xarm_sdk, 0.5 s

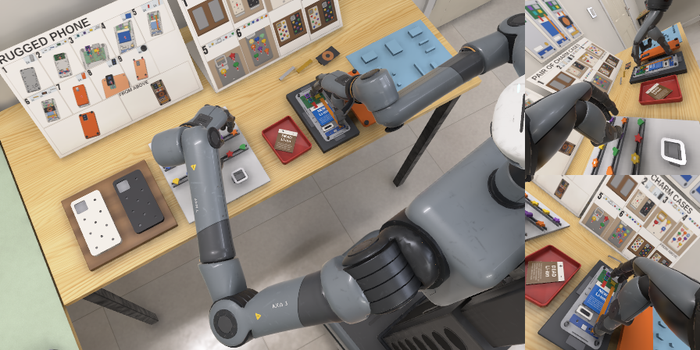R 480 -59 59, 0 6 -100, 100 -10 0, 91, tips 17 -7 124, 28 100 125, 6 101 125, -13 40 67. L 560 211 104, 4 -18 -98, -49 86 -17, 21, tips 17 -28 123, 25 -66 125, 6 -65 125, -14 -66 121. Base. Camera 62 438 1147, 32 -21 -93, -61 -79 -3
right.set_servo_cartesian([479.8, -59.2, 59.2, -179.9, -3.4, 84.4])
right.set_gripper_position(806)
right.move_thumb(16.8, -7.2, 123.5)
right.move_index(28.4, 100.0, 124.9)
right.move_middle(5.6, 100.8, 125.4)
right.move_ring(-13.1, 40.1, 66.7)
left.set_servo_cartesian([559.8, 211.2, 104.3, -170.0, -3.2, -151.1])
left.set_gripper_position(182)
left.move_thumb(17.0, -28.3, 123.2)
left.move_index(25.2, -65.7, 124.7)
left.move_middle(5.6, -65.1, 124.7)
left.move_ring(-14.3, -66.1, 121.1)
base.move(0.0, 0.0, 0.0)

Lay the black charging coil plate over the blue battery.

right.set_servo_cartesian([479.9, -58.2, 64.0, -181.0, -3.3, 81.4])
right.set_gripper_position(799)
right.move_thumb(17.1, -7.8, 123.2)
right.move_middle(5.6, 97.5, 124.5)
right.move_ring(-13.1, 40.2, 67.2)
left.set_servo_cartesian([560.0, 211.3, 103.6, -170.0, -3.2, -151.0])
left.set_gripper_position(184)
left.move_thumb(16.9, -28.8, 123.3)
left.move_index(24.9, -65.9, 124.8)
left.move_middle(5.6, -65.0, 124.5)
left.move_ring(-14.6, -66.1, 121.2)
base.move(-0.1, 0.0, 0.0)
